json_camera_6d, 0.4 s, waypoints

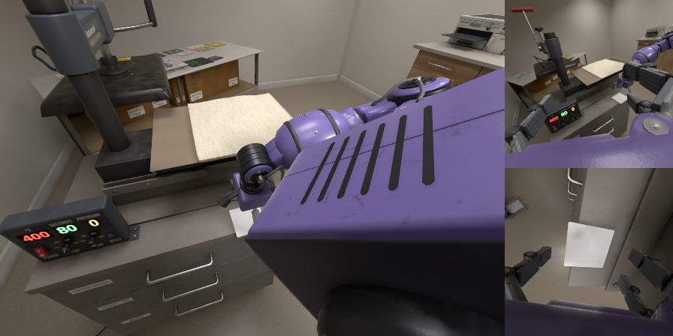R -13 135 654, -7 59 81, -30 -78 54, 128. L -327 105 102, 20 -55 81, 98 9 -18, 128. Camera 1305, 0 -74 -67
{"right": {"position": [-0.013, 0.135, 0.654], "rotation": [-0.951, 0.202, -0.234, -0.301, -0.783, 0.544], "gripper": 0.128}, "left": {"position": [-0.327, 0.105, 0.102], "rotation": [-0.030, -0.834, -0.552, 0.979, 0.087, -0.184], "gripper": 0.128}}

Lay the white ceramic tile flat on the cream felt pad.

{"right": {"position": [-0.012, 0.170, 0.704], "rotation": [-0.947, 0.220, -0.236, -0.322, -0.631, 0.705], "gripper": 0.122}, "left": {"position": [-0.327, 0.104, 0.102], "rotation": [-0.030, -0.834, -0.551, 0.979, 0.087, -0.185], "gripper": 0.128}}
